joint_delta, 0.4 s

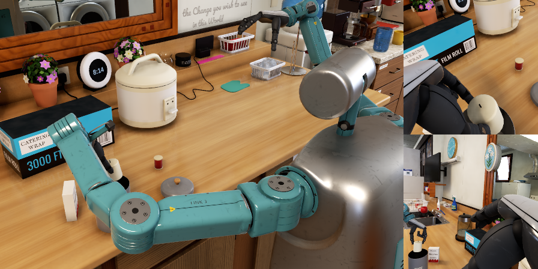R joints 95 31 -17 69 -75 92 -165, 518 -180 459, -21 75 -62, 71 56 43, 96, tips 15 -12 123, 21 106 124, 4 106 125. L joints 98 69 -71 77 111 -76 6, 540 387 203, -17 -43 -89, -97 22 8, 21, tips 15 -22 124, 15 -71 125, 7 -45 63. Torso joints 284. Camera -321 828 827, 64 -59 -49, -67 -74 2

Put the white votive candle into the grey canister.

Rt500500500 L497502499496495501496485t501487498i502513497m500500500
